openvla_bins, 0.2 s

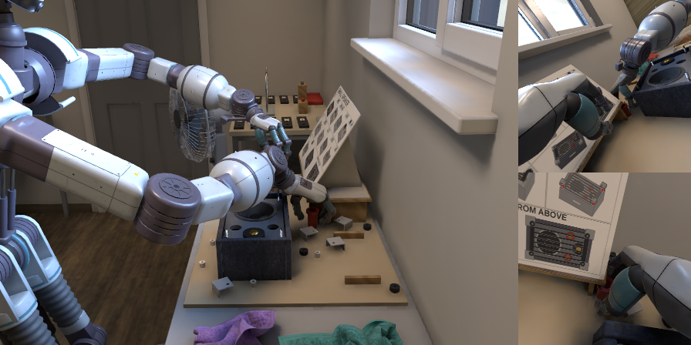R 163 133 1525, 9 75 65, 98 4 -18, 46, tips 21 25 153, 34 90 155, 9 91 155. L 62 -50 1633, 32 95 -2, -56 20 81, 23, tips 22 -37 153, 33 -80 155, 9 -80 155. Base. Camera 1588, -3 -93 -37

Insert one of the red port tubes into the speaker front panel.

128 128 128 128 128 128 97 128 128 128 128 128 128 128 128 128 128 128 128 128 128 128 49 128 128 128 128 128 128 128 128 128 128 128 128
